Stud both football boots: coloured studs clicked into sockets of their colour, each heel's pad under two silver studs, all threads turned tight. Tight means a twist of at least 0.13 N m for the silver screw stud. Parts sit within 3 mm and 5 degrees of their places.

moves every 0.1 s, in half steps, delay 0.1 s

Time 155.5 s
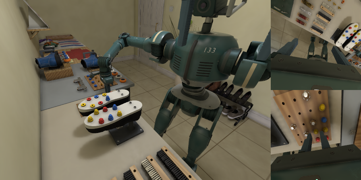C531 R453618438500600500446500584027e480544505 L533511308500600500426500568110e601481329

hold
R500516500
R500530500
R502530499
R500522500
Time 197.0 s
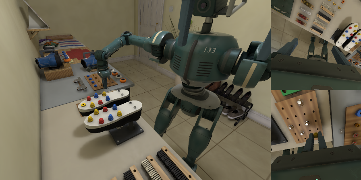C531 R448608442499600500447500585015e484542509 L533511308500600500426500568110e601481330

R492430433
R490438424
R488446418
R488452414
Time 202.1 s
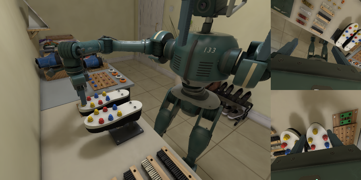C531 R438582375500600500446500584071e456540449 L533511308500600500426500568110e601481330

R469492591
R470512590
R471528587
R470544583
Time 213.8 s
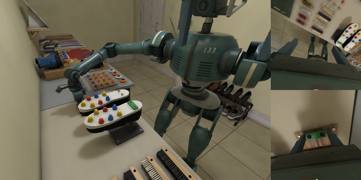C531 R416626409500600500446500584071e459553468 L533511308500600500426500568110e601481330

R500500500500500500460
R500500500500500500490
R500496500500500500490
R500474500500500500490
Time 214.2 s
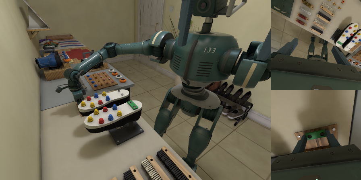C531 R416626409500600500446500584061e459553468 L533511308500600500426500568110e601481330

R502446499
R507422500
R513408500
R525402496
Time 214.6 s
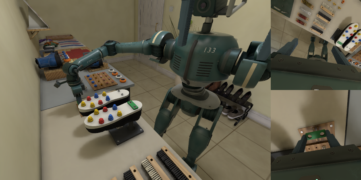C531 R417613409500600500446500584061e459548471 L533511308500600500426500568110e601481330

R541404494
R558412491
R570422490
R583438487
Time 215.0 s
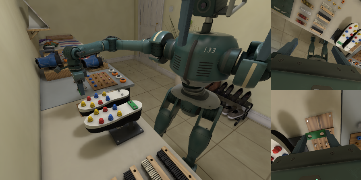C531 R427592408499600500447500585061e461544475 L533511308500600500426500568110e601481330

R594450484
R601462484
R602474483e502486503
R605486483
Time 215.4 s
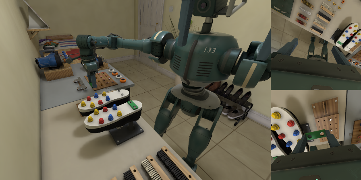C531 R448582404499600500447500585061e461541477 L533511308500600500426500568110e601481330

R607494482
R602504483
R595510483
R579516488502500499500
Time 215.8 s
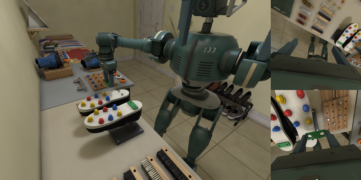C531 R470581401499600500447500585061e460540474 L533511308500600500426500568110e601481330

R561518491
R537518492
R519514496
hold
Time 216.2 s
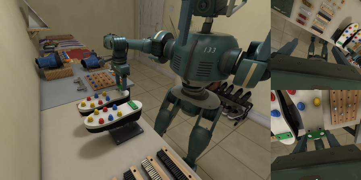C531 R481584399499600500447499585061e459541470 L533511308500600500426500568110e601481330

hold
hold
R491504494499502498500
R483510490
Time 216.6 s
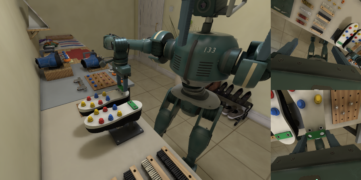C531 R481585399500600500447500585061e459541470 L533511308500600500426500568110e601481330

R488516494
R496518498
R500516500
R500514500
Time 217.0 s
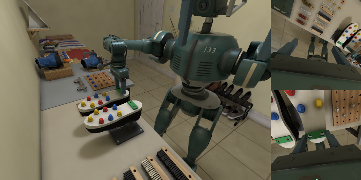C531 R480589398500600500447500585061e459543470 L533511308500600500426500568110e601481330

R500512500
R500510500
R500508500
R500508500
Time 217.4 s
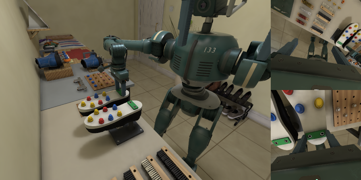C531 R480591398500600500447500585061e459543470 L533511308500600500426500568110e601481330

hold
hold
hold
R500502500502500499510
R500502500502500499509
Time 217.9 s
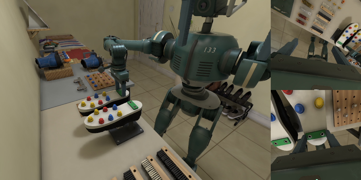C531 R480591398500600500447500585063e459544470 L533511308500600500426500568110e601481330

hold
hold
R500490500
R500470500
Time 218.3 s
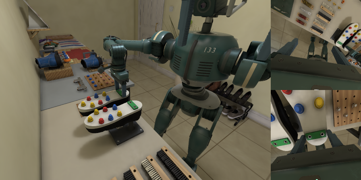C531 R480592398500600500447500585070e459544470 L533511308500600500426500568110e601481330

R500464500
R500474500
R500486500
hold
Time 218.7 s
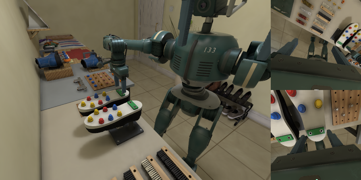C531 R480585398500600500447500585070e459542469 L533511308500600500426500568110e601481330

hold
hold
R485488514498500501460
R468476527498500501460
R453472541500500500460
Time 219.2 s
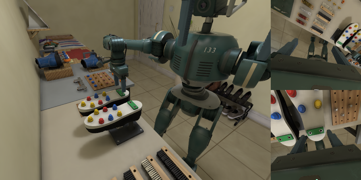C531 R477583400500600500447500585064e460541473 L533511308500600500426500568110e601481330

R442478549500500500467
R437502553
R439528552
R450554543
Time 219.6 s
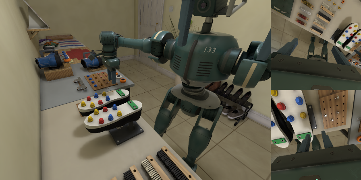C531 R464581411500600500447500585028e465542486 L533511308500600500426500568110e601481330

R461574532
R471586522
R479588516
R488586511
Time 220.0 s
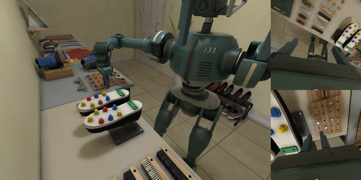C531 R456598417500600500447500585026e469545492 L533511308500600500426500568110e601481330

R494582505
R497568502
R498552501
R500534500
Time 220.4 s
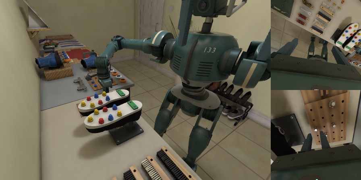C531 R455615418500600500447500585026e468547491 L533511308500600500426500568110e601481330

R500518500
R500508500
hold
hold
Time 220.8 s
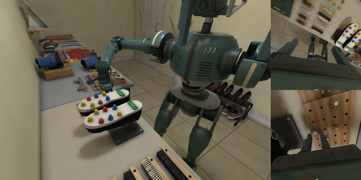C531 R455619418500600500447500585026e468547491 L533511308500600500426500568110e601481330

hold
R500514500
R499530498500498500500
R500530500
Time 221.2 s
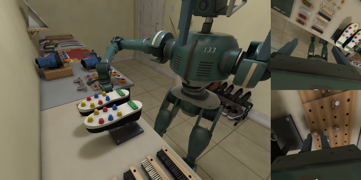C531 R455621418500600500447500585026e468547491 L533511308500600500426500568110e601481330

R500522500
hold
hold
R500500500
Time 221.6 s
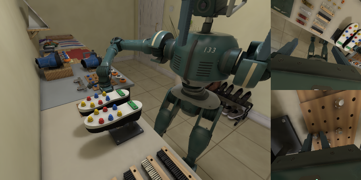C531 R455625418500600500446500584026e468549490 L533511308500600500426500568110e601481330

hold
R500500500500500500474
hold
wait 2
R500496500
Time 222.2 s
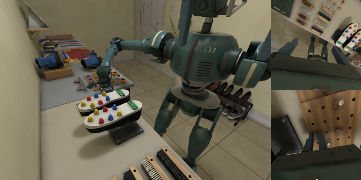C531 R455625418500600500446500584016e468549490 L533511308500600500426500568110e601481330

R500478500
R500458500500498500500
R502438499500486500500
R502424496500472500500
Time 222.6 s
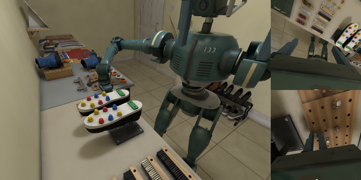C531 R455618418500600500445500583016e468547491 L533511308500600500426500568110e601481330

R504418495500466500500
R507416492500466500500
R510416487500466500500e494484492 Le501500502
R515418484500464500500
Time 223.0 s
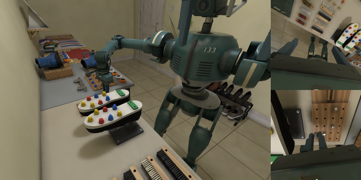C531 R456600417500600500426500567016e468544491 L533511308500600500426500568110e601481330

R519418478500464500500
R522424473502466499500
R526428465502466499500
R533432460500466500500
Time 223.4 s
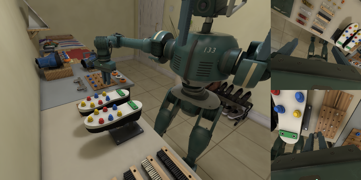C531 R461582411500600500410500544016e464541484 L533511308500600500426500568110e601480330

R538440454500466500500
R543448447500466500500e476474435
R547458442500466500500
R548468438500466500500
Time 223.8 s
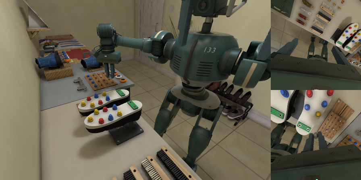C531 R468570402500600500403500523016e460538474 L533511308500600500426500568110e601480330

R552478436499468498500
R553488435499466498500e492474423
R555498433500466500500e497468427
R553508435500468500500e500478424
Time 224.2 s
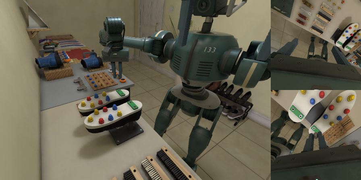C531 R481565387500600500400500493016e457531452 L533511308500600500426500568110e601481330

R552520436499466498500
R548530438497466500500
R545538443498466501500
R538544454500466500500
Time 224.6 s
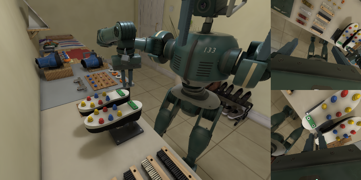C531 R492569374500600500404500471016e458530439 L533511308500600500426500568110e601480330

R526546468499466498500
R516540481499466498500
R507528490500466500500
R502518496498462501500
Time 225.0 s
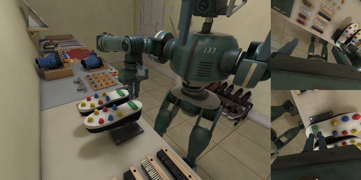C531 R498579366500600500417500444016e459536429 L533511308500600500426500568110e601480330

R500510500498436501500
R501506502500408500500e500502500
R500504500500394500500
R500502500499392498500
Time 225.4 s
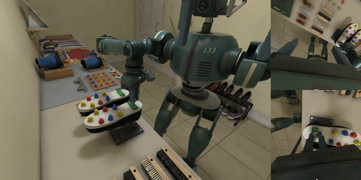C531 R498581366499600500460500408016e459537429 L533511308500600500426500568110e601481330

R500504500499392498500
R500504500500392500500
R500504500500394500500
R500504500500392500500
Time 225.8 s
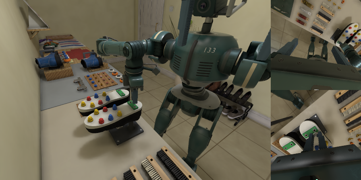C531 R498582366500600500539500408016e459540429 L533511308500600500426500568110e601481330

R498504501498392501500e500504500
R500504500498400501500
R500502500500438500500
hold
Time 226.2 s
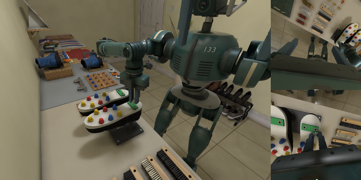C531 R498583366500600500591500459016e459541429 L533511308500600500426500568110e601480330

hold
R500500500500500500500
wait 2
R502504503
R504510509
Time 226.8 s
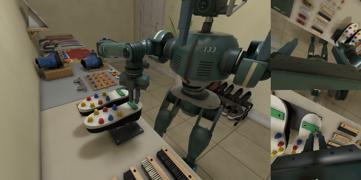C531 R498583366500600500593500463016e459541429 L533511308500600500426500568110e601480330

R503520508
R500526503
R500522500
R500512500
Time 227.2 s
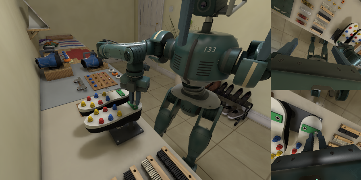C531 R499588367500600500593500463016e458544430 L533511308500600500426500568110e601480330

R500508500
R499508498500506500500
R499504498500544500500
R499504498500586500500
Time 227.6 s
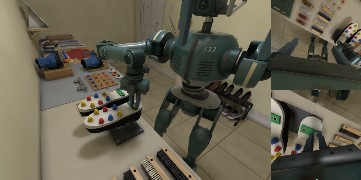C531 R499589367500600500590500457016e458544430 L533511308500600500426500568110e601480330

R499504498500604500500e498496504
R499504498500608500500
R499504498500608500500
R499504498500606500500
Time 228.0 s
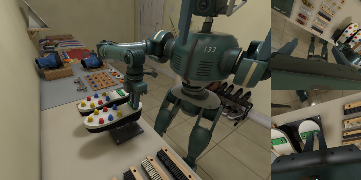C531 R499589367500600500535500406016e458543430 L533511308500600500426500568110e601480330

R499504498502608499500
R499504498502606499500
R499504498500608500500e498494501
R499504498500608500500
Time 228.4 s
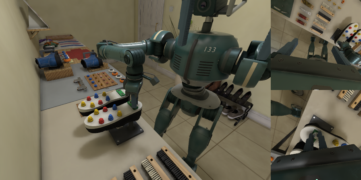C531 R499589367500600500466500406016e458544430 L533511308500600500426500568110e601480330

R499504498500608500500
R499504498500608500500
R499504498502608499500
R499504498502608499500e502494499
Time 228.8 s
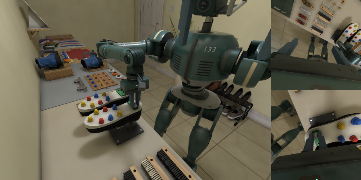C531 R499589367500600499405500468016e458543431 L533511308500600500426500568110e601480330

R499504498503608500500
R499504498503608500500
R499504498502608499500
R499504498500608500500
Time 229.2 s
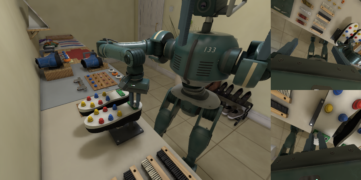C531 R499589367500600500412500547016e458542431 L533511308500600500426500568110e601480330

R499504498500606500500
R499504498500606500500
R499504498503608500500e500490500
R499504498502608499500
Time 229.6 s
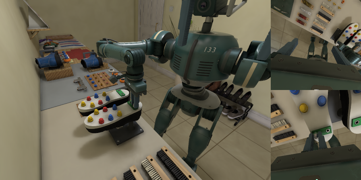C531 R499589367500600499463501593016e458541431 L533511308500600500426500568110e601480330

R499504498500608500500
R499504498501600502500
R499498498502562499500
R499494498502522499500
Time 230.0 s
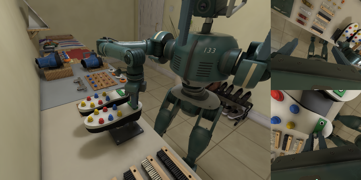C531 R499589367500600500540501592016e458540431 L533511308500600500426500568110e601481330

hold
R499494498500502500500
hold
hold
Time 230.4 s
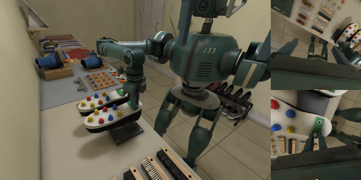C531 R499589367500600500549500587016e458540431 L533511308500600500426500568110e601481330

R499494498500500500510
hold
hold
hold
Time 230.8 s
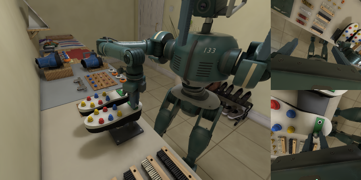C531 R499588367500600500549500587026e458539431 L533511308500600500426500568110e601481330

R500500500500476500500
R501502502498432501500
R501502502498404501500
R500502500500398500500
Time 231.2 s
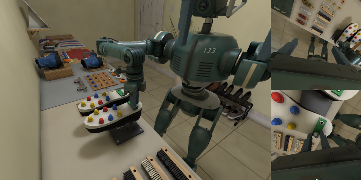C531 R499589367500600500518500598026e458540431 L533511308500600500426500568110e601481330

R500502500500394500500
R500502500500392500500e500498500
R500502500500394500500
R500500500500394500500
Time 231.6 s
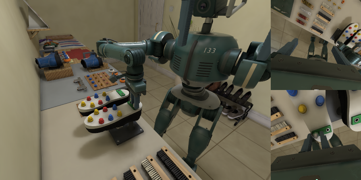C531 R499589367500600500450500586026e458541430 L533511308500600500426500568110e601481330

R500500500497394500500
R500502500497396500500
R500502500500394500500
R500500500500394500500e498500501
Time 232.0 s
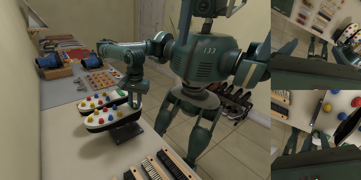C531 R499589367500600500403500524026e458542430 L533511308500600500426500568110e600481330

R500500500500394500500
R500500500500394500500
R500502500499396498500
R500500500499396498500
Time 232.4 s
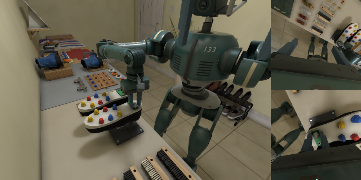C531 R499589367500600500421500438026e458543430 L533511308500600500426500568110e601480330

R500500500498394501500
R500500500498394501500e499498498
R500500500500394500500
R498500501500394500500
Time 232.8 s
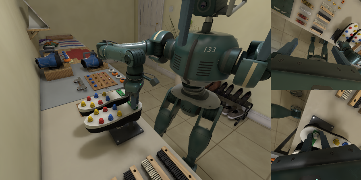C531 R499589367500600500491500400026e458543430 L533511308500600500426500568110e601480330

R500500500500396500500
R500500500500394500500
R500500500499394498500e500498500
R500500500499394498500
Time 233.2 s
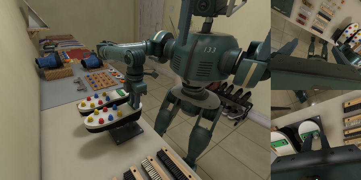C531 R499589367500600500565500424026e458544430 L533511308500600500426500568110e601481330

R500500500500394500500
R500500500500394500500
R500500500500418500500
R500500500498460501500
